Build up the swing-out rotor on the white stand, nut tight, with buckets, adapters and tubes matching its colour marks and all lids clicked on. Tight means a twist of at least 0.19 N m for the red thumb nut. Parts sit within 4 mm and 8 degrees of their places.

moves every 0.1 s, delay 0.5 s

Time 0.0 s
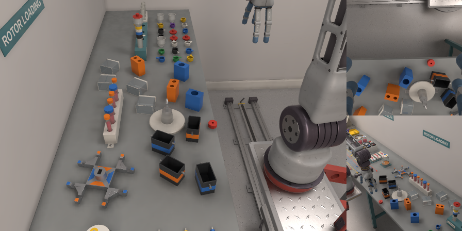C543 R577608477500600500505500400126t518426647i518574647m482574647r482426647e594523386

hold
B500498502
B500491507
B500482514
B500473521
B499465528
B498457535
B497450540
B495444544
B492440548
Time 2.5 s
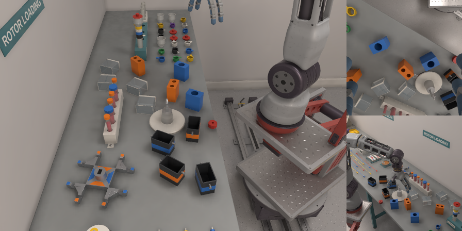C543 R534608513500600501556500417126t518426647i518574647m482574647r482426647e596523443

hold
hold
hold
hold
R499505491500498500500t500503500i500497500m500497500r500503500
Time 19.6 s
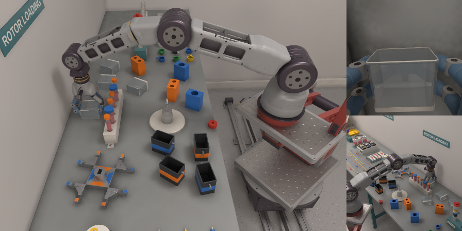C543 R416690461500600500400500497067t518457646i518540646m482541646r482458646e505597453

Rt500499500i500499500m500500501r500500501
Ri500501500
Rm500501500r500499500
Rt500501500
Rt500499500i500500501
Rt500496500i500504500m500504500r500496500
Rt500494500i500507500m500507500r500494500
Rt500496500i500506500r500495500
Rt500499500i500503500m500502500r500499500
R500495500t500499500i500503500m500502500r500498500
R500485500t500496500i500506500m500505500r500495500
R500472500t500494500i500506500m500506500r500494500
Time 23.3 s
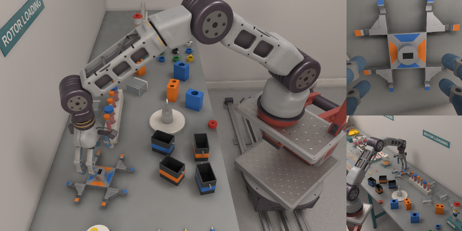C543 R442672380500600501482501402095t518444646i518555647m482555647r482444647e523571411

hold
R500500500500500500500
R500503501
R500508501
R499513500
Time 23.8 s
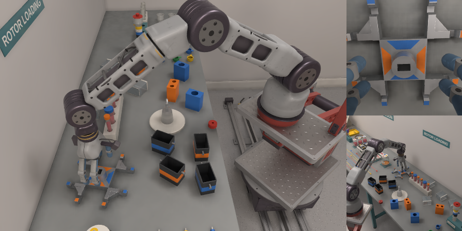C543 R443680378500600501484501401095t518444646i518555647m482555647r482444647e522574410

R499515500
R500517500t500507500i500497500m500497500r500503500
R500521500i500496500m500496500r500504500
R500520500i500496500m500496500r500504500
R500516500i500496500m500496500r500504500
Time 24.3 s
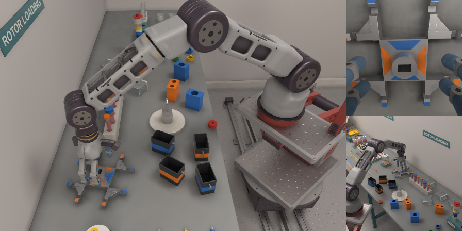C543 R443681379500600501484501401095t518444646i518555647m482555647r482444647e521575409

R500510500i500497500m500496500r500504500
Rt500496500i500499500m500499500r500501500
Rt500507500i500485499m500486499r500514499
Rt500499500i500499500m500499500r500501500
Rt500502500i500500499m500498500r500500499
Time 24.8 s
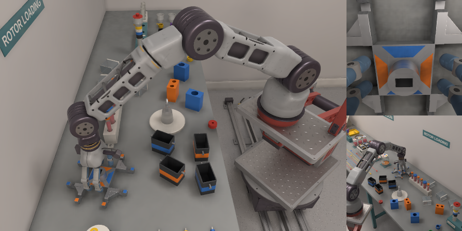C543 R442691379500600501484501401085t518451646i518552647m482552647r482448647e519580408

Rt500505500i500489499m500489499r500511499
Rt500521498i500467494m500467494r500533494
Rt500534493i500450485m500450484r500550485
Rt500537490i500446480m500446479r500555480
R500500501m500447480
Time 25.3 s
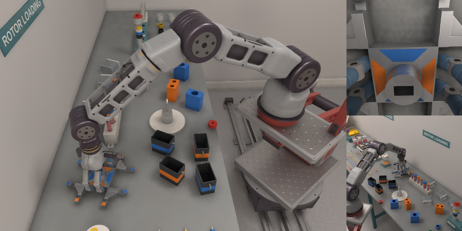C543 R442693378500600501484501401076t518453647i518545647m482545647r482454647e518581408

hold
Rm500446480
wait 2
R500489500
R500476500
R500460500
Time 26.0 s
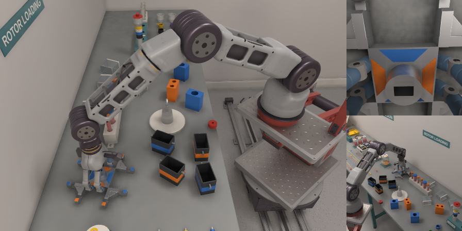C543 R442694379500600501484501401071t518456646i518543646m482543646r482456646e518581408

R501449501
R504446506
R509449512500499500500
R518458523500498500500
R526465533500497500500
R531474541500497500500
R534480544500497500500
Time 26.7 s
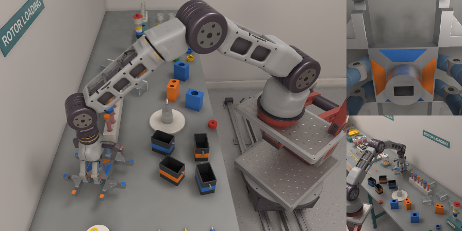C543 R443680379500600501484501401071t518456646i518543646m482543646r482456646e522574410

R536486546500496499500
R537489547500496499500
R537491548500496500500
R537490549501496500500
R537491548501496499500
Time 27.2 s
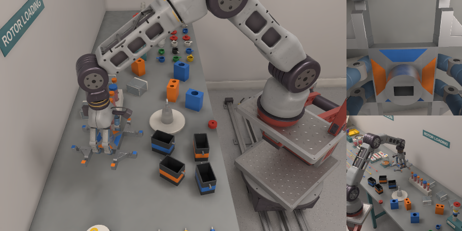C543 R453660393499600500488500401071t518456646i518543646m482543646r482456646e534554419

R536492547500496499500
R535493545500497500500
R533495542501497500500
R531499539501497500500
R527503535501497499500
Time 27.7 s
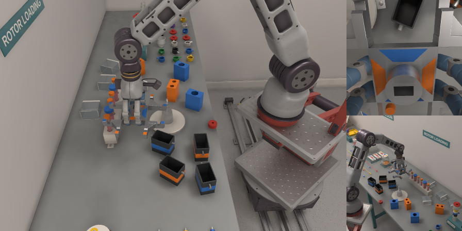C543 R473655419499600500495500400071t518456646i518543646m482543646r482456646e551538433

R518509524500498499500
R508514512
R503509504
R501501501501500500500
hold
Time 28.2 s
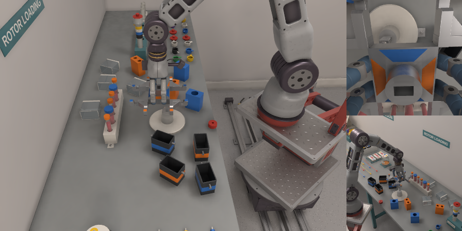C543 R491653442499600500502500400071t518456646i518543646m482543646r482456646e566530443

hold
R499504499
R499511499
R500518500
R500521501
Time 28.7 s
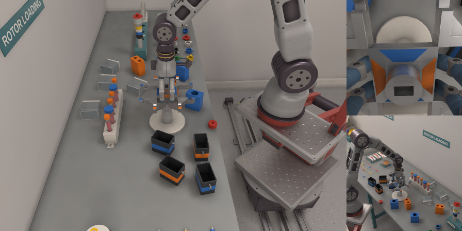C543 R497658449500600500504500400071t518456646i518543646m482543646r482456646e566530445

R500524500
R500523500
R500518500
R500512500
R500507500
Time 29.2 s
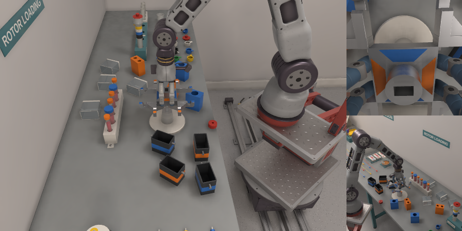C543 R497663449500600500504500400071t518456646i518543646m482543646r482456646e562532445

R500506500
hold
hold
hold
R500498500
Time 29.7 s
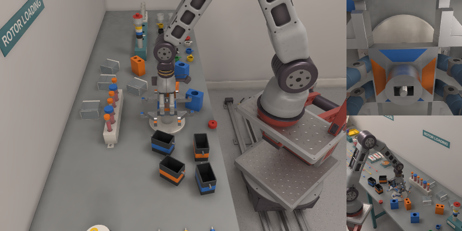C543 R496675449500600500504500400071t518456646i518543646m482543646r482456646e554536446

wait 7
R500500500t500526496i500460490m500460490r500540490
Rt500508499i500488499m500488499r500512499
Rt500499500i500500501m500500501r500500501
Ri500501500m500501500r500499500
hold
Rt500499500
Rt500497500i500502500m500502500r500498500
Rt500494500i500506500m500506500r500494500
Rt500496500i500506500m500506500
Ri500504500m500503500r500497500
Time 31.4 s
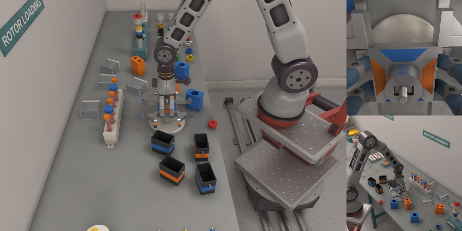C543 R496677449500600500504500400076t518454646i518546646m482546647r482453646e552537446

Ri500501500
Rr500501500
R500498500
R500492500
R500484500
R500470500
R500459500
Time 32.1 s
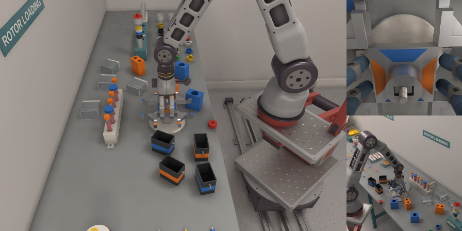C543 R496677449500600500504500400087t518449646i518551646m482551647r482448646e552537446

R501452499
R500450499
R500451500
R500457500
R500468500
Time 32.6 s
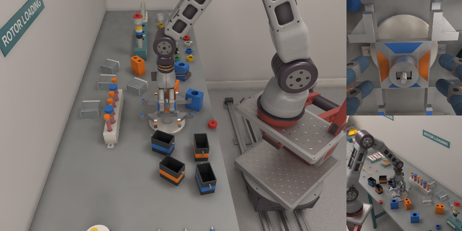C543 R496667449500600500504501400087t518449646i518551646m482551647r482449646e558534446

R500479500
R499490500
hold
hold
hold
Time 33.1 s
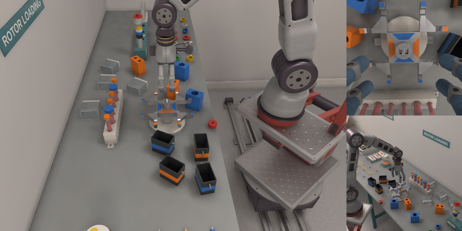C543 R497642449500600501504501400087t518449646i518551646m482551647r482449646e575527445

B500499500
B497495498
B490487495
B483477491
B478467488
B473460485
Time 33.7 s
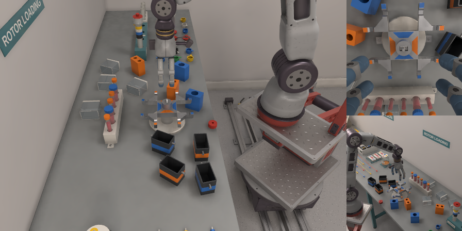C543 R496638449500600501504501400087t518449646i518551646m482551647r482449646e578526445

B469454483
B467449481
B465446480
B465444479
B467443479
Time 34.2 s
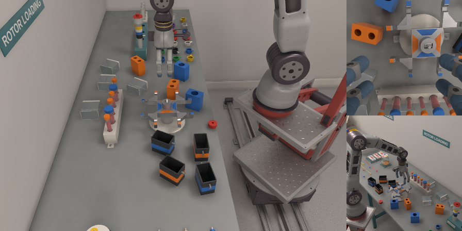C543 R494638468500600501501501400087t518449646i518551646m482551647r482449646e576526458

B469444480
B471448482
B474453484
B479459486
B484467488
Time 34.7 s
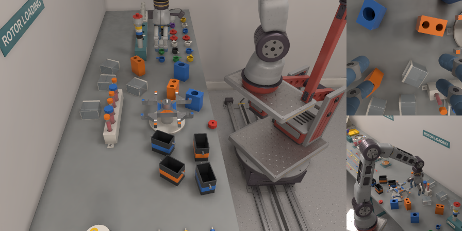C543 R491638514500600501494501400087t518449646i518551646m482551647r482449646e572526497

B488476491
B493486495
hold
hold
hold
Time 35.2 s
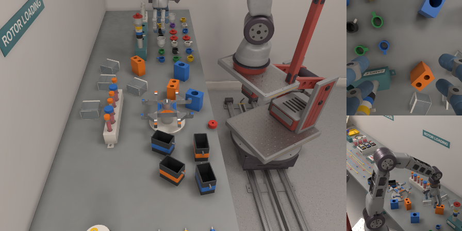C543 R489638555500600500487500401087t518449646i518551646m482551647r482449646e569526534

hold
hold
R504503491500495500500t500503500i500497500m500498500r500503500
R509506481500489500500t500506500i500494500m500494500r500507500
R515509468500483500500t500509500i500491500m500491500r500510500
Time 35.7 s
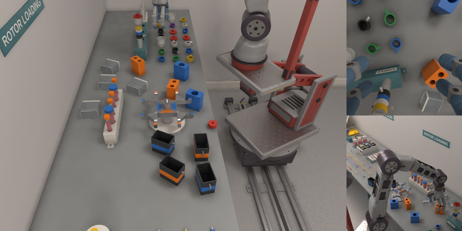C543 R489638562500600501486501401087t518449646i518551646m482551647r482449646e568526543

R520512457500477500500t500510500i500489500m500489500r500511500
R523514451500473500500i500489500m500489500r500511500
R524515450499472500500t500505500i500488500m500489500r500511500
R524514449499472500500t500506500i500488500m500489500r500511500
R524514449499472500500t500509500i500495500m500495500r500505500
R523515449499472499500t500510500i500495500m500495500r500505500
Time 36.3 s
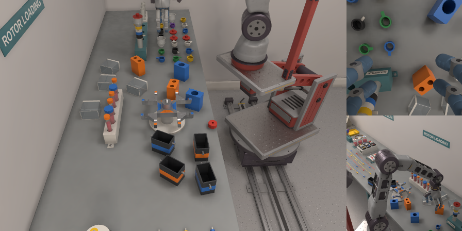C543 R492641555500600501501501400075t518455646i518546646m482546647r482455646e571525541

R523515449500472499500t500505500
R523515449500472500500t500501500i500498500r500502500
R524514449499472500500t500506498i500489497m500488497r500511497
R523515449499472499500t500501500i500499500m500499500r500500501
R523515449499472500500t500504500i500494499m500494499r500505499
